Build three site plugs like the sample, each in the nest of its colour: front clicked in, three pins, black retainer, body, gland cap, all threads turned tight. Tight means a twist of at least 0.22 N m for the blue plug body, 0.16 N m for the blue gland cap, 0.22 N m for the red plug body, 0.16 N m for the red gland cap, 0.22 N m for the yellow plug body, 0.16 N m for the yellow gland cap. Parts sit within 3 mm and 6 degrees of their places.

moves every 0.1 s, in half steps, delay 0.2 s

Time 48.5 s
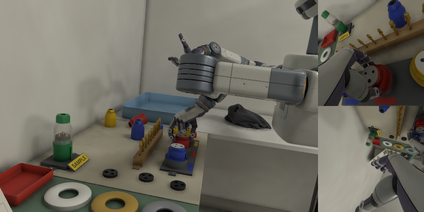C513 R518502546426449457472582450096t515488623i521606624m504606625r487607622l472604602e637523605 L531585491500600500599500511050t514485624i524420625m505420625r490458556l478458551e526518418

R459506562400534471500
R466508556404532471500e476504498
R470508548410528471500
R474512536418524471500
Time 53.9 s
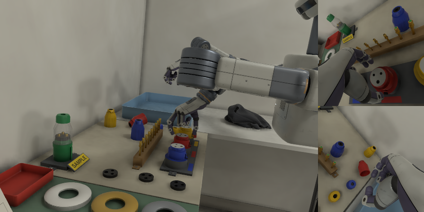C513 R522548558499600500400499491012t517526606i518563607m506544574r490540565l479539559e614522603 L531577488501600500599499510068t515495624i524412625m506412625r490460565l478461559e526514415

R465560410500508504500t501509497i502490496m500500498r500501499l500501499 L489450400500516500500t500497500i500501500m500501500r500500501l501500500e523466366
R465560412500508502500t500501500i500500499m500500499r500501500l500500501 L487454398500516500500t501485499i500508500m500507499r500500499l500500499e535476362
R467562414500508502500r500500501l500500501 L487456398500518500500t499504500i500498500m500498501r500500501l500500501e549484360
R467562416500508502500i499505502m500500501r500500501 L487458396500518500500i500498500
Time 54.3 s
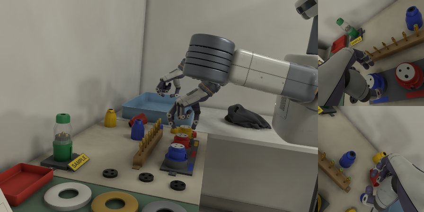C513 R514559540496600500400496497009t517529606i518564607m506544574r490540566l479539559e600525598 L528566471500600500600500501053t516486625i523417625m506418625r490460565l479461559e528507393

R469560422500508504500 L487460396500516500500
R475556434500506502500 L487460396498516500500t500504500
R482546456500504502500 L487460396498516500500
R490528476 L487460396500518500500
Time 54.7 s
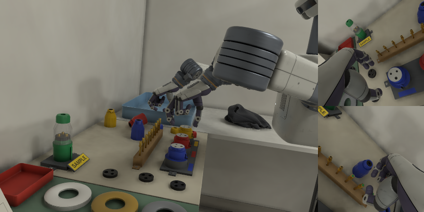C513 R508570525495600500400495502010t517529607i518565607m506543574r490540566l479539560e584532589 L526559453500600500599500490056t515488625i523417626m506417626r490460566l478461560e541506364

R498512492 L489462396500518500500
L487462394500516500500l500500499
L487462394500516500500
L487464394498518500500
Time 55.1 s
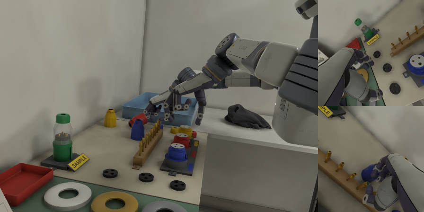C513 R505579516494600500400494504011t517528607i518565608m506543574r490541566l479539560e579536585 L523550429500600500597500476059t515490625i524416626m506416626r490460566l478461560e562510341

L487464396498518500500
L485466396500518500500
L487470400500516500500
L489480416498514500500
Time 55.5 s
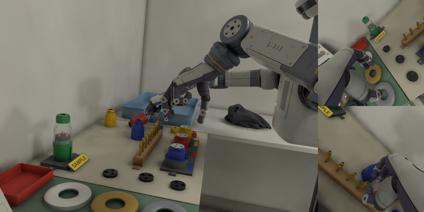C513 R505579517494600500400494504011t517528607i518565608m506543574r490541566l479539560e580536585 L521543410500600500594500467059t515491625i524416626m506416626r490460566l478461559e584517329

L493492438498510500500
L494502466500506500500
L496502486
hold
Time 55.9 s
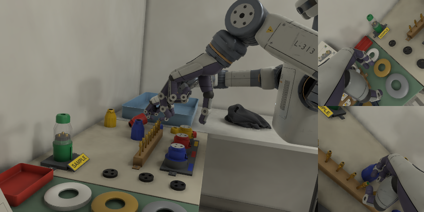C513 R505578516494600500400494504011t517528607i518565608m506543574r490541566l479539560e580536585 L518538391500600500590500457059t515491625i524416626m506416626r490460566l478461559e595521326

hold
R498512500e498500498
R498524500t500505500i500495500e500506498
R498530500e500508498
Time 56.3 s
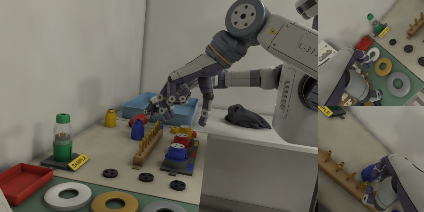C513 R505579517494600500400494504011t517528607i518565608m506543574r490541566l479539560e580536585 L518538388500600500589500455059t515491625i524416626m506416626r490460566l478461559e596522326

R500526500i501495500 L500500500
R502516500i501495500
Rt501501500i501495500
R500500500t500502500i500495500
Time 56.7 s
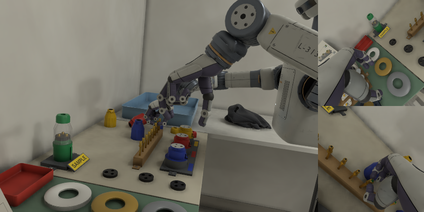C513 R504584517494600500400494504004t517533607i518560608m506543574r490541566l479539560e580537585 L518538388500600500589500455059t515491625i524416626m506416626r490460566l478461559e596522326

Rt501500500i500499500
Rt500501498i500498498m500500499r500500499l500500499
R500490500t501503497i501496497m500500497r500500497l501500497
R500470500t500505497i501495497
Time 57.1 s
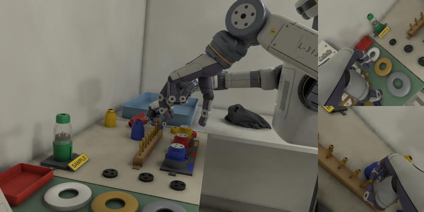C513 R505584517494600500400494504001t517534607i518556609m506543574r490541566l479539560e580538585 L518538388500600500589500455059t515491625i524416626m506416626r490460566l478461559e596522326

R500444498t500505498i501495498m500500497r500500497
R500428496i501495498m500500497r500500497l501500497
R502418480m500500497r500500497
R508418458m500500497r500500497
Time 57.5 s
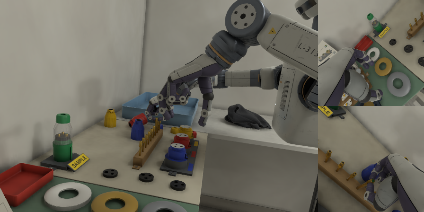C513 R505579517494600500400494504000t518534606i519556607m507544571r490540563l479539557e579536585 L518538388500600500589500455059t515491625i524416626m506416626r490460566l478461559e596522326

R513428432m500500497r500500497l500500498e452458460
R517450412
R519470400m500500497r500501497l500501498
R521486394
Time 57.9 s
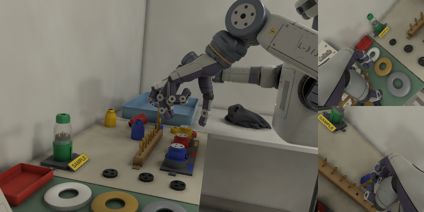C513 R506561507494600500400494504000t517535606i519556608m507544567r491540560l479539554e574528581 L518538388500600500589500455059t515491625i524416626m506416626r490460566l478461559e596522326

R519496396
R521500394m500501498r499501499l500501499e447494414
R519502398e455492414 Le500502500
R519504402e461494418
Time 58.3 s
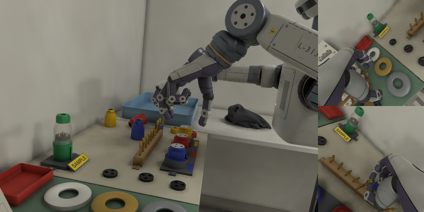C513 R510559485494600500400494504000t517535606i519556608m507544565r491541557l479540552e562526566 L518538388500600500589500455059t515491625i524416626m506416626r490460566l478461559e596522326

R517508418i501494497r500501499l500501499e469500426 Le500504500
R513510440
R506510468
R502502486
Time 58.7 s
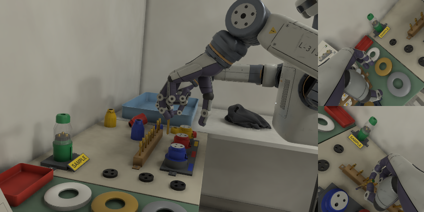C513 R514560467494600500400494504001t517535606i519556608m507545563r490542556l478541551e553525549 L518538388500600500589500455059t515491625i524416626m506416626r490460566l478461559e596521326

hold
hold
hold
R518502496
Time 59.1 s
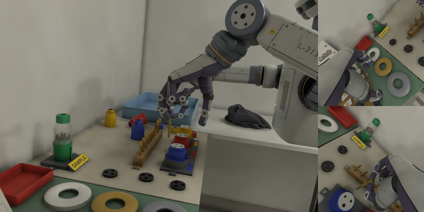C513 R515561464494600500400494504001t517535606i519556608m507545563r490542556l478542551e552526545 L518538388500600500589500455059t515491625i524416626m506416626r490460566l478461559e596522326

R538502492
R550504490e498498494
R550506490e498486494
R536516492e498478496 Le500500500
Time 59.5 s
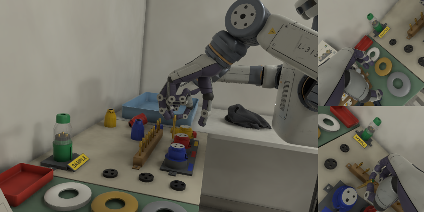C513 R518561463494600500400494504001t517535606i519556608m507545563r490542556l478542551e552526545 L518538388500600500589500455059t515491625i524416626m506416626r490460566l478461559e596522326

R518524496e498486498
R506526500 Le498504500
R500520500
R500514500
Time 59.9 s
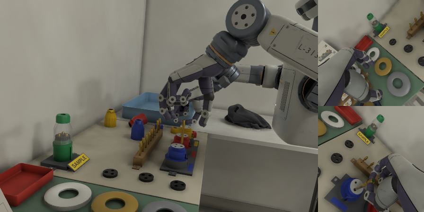C513 R526565462494600500400494504001t517535606i519556608m507545563r490542556l478542551e551523544 L518538388500600500589500455059t515491625i524416626m506416626r490460566l478461559e596523326

R500516500
R500508500
hold
R500500500
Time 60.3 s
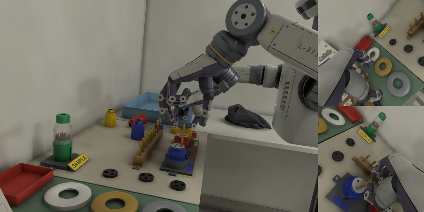C513 R526568462494600500400494504001t517534606i519556608m507545563r490542556l478542551e552524544 L518538388500600500589500455059t515491625i524416626m506416626r490460566l478461559e596522326

R500500500
hold
R500510500
R500526500
R502542500
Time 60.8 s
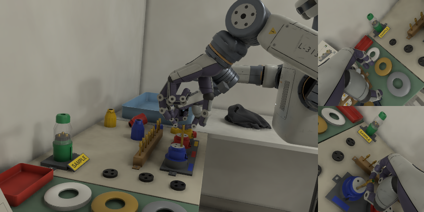C513 R526568462494600500400494504001t517535606i519556608m507545563r490542556l478542551e552525544 L518538388500600500589500455059t515491625i524416626m506416626r490460566l478461559e596522326

R502548500
R502546500
R502534500
R502524500t500502499i500497498
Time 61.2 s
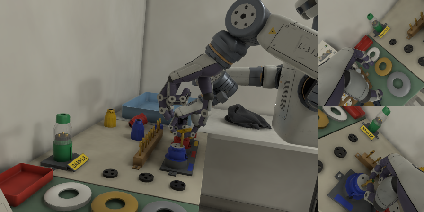C513 R526577462494600500400494504001t517534606i519556608m507545563r490542556l478542551e552529544 L518538388500600500589500455059t515491625i524416626m506416626r490460566l478461559e596522326

R502520500t500500499i500499500
R502516500t500498500i500502500
Rt500495500i500504500
R500502500t500492500i499509499m500499503r500499502l500499501
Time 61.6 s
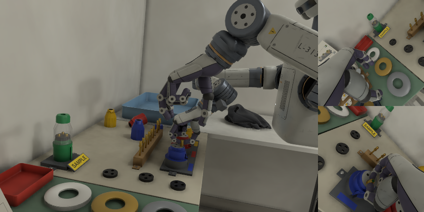C513 R526582462494600500400494504001t517534606i519556608m507545563r490542556l478542551e552533544 L518538388500600500589500455059t515491625i524416626m506416626r490460566l478461559e596522326

Rt500495500i499509499m500500506r500497503l501497503
Rt500499500i499505500m500500506r500498506l500498505
R500496500t500500501i499500500m500500508r500499508l501499508
R498478500t500502500i500496500m500499505r500500506l500500505
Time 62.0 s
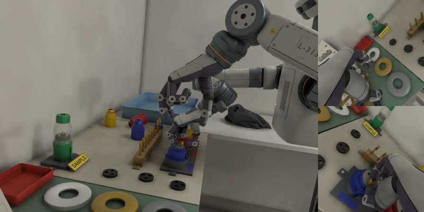C513 R526582462494600500400494504012t517527606i518565607m507544567r490540558l479540553e552533544 L518538388500600500589500455059t515491625i524416626m506416626r490460566l478461559e596522326

R492460502t500502500i500499500m500499504r500500504l501500504
R468458508500498500500t500503499i500499499r500500501l500500501
R440468515500496500500t500501500i500501500e504476520
R414484523500494500500e506482522
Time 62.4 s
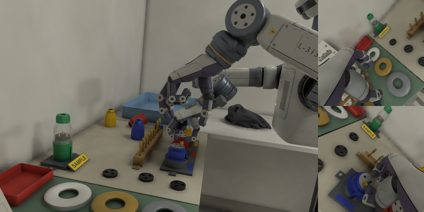C513 R525577462494600500400494504009t517529606i518563607m507543573r490540566l479539559e552531544 L518538388500600500589500455059t515491625i524416626m506416626r490460566l478461559e596522326

R398500527500492500500e506494518
R396514527500492500500e506504516
R402518525500494500500e502506504
R428524519500496502500e502512502
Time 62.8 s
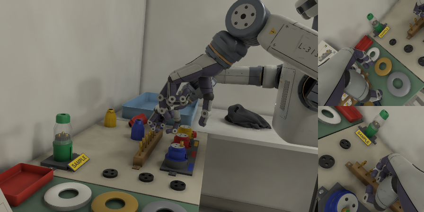C513 R510575466494600500400494500009t517530606i518564607m507543574r490540566l478539560e553528548 L518538388500600500589500455059t515491625i524416626m506416626r490460566l478461559e596522326

R454526512500496502500e502512502
R480518506
hold
R500502500
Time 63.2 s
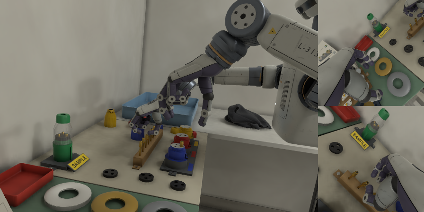C513 R494579470494600500400494496009t517530606i518564607m507543574r490540566l478539560e553530549 L518538388500600500589500455059t515491625i524416626m506416626r490460566l478461559e596522326

hold
hold
R500510498
R500520498t500505500i500496500
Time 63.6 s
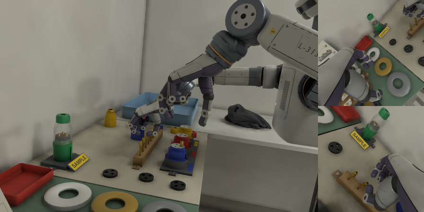C513 R494580470494600500400494496009t517530606i518564607m507543574r490540566l478539560e553530549 L518538388500600500589500455059t515491625i524416626m506416626r490460566l478461559e596522326

R500526498498500500500
R500524500i500496500
R500516500i500495500
Rt500501500
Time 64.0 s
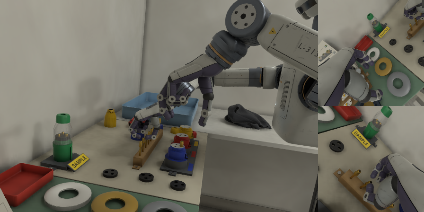C513 R494583470494600500400494496004t517533606i518561607m507543574r490540566l478539560e554532548 L518538388500600500589500455059t515491625i524416626m506416626r490460566l478461559e596522326

Rt500501500i500495500
Rt500502500i500495500
Rt500499500i500499500
R500490500t501501498i501498498m500500499r500501499l500500499
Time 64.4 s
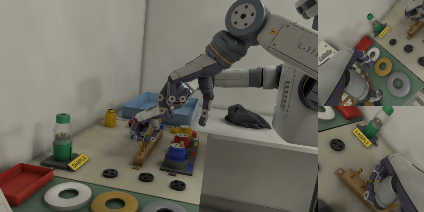C513 R494585470494600499400494496000t517535606i518557608m507543574r490540566l478539560e554533548 L518538388500600500589500455059t515491625i524416626m506416626r490460566l478461559e596522326

R500470500t501504497i501496497m500500497r500500497l501500497
R504448500
R514436498t500506498i500496498m500500497r500500497e498462506
R534434496m500500497r500500497l501501497e500456510
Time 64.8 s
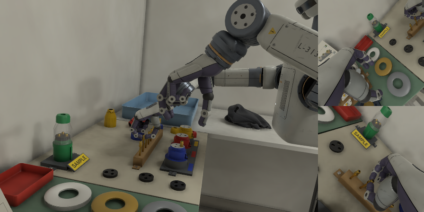C513 R494581470494600499400494496000t518535605i519555607m507543572r490540564l479539558e554532549 L518538388500600500589500455059t515491625i524416626m506416626r490460566l478461559e596522326

R558434491i501496498m500500497e502460512
R576438489m500500497r500500497
R582448487i501495498m500500497r500500497l500500498
R568464489
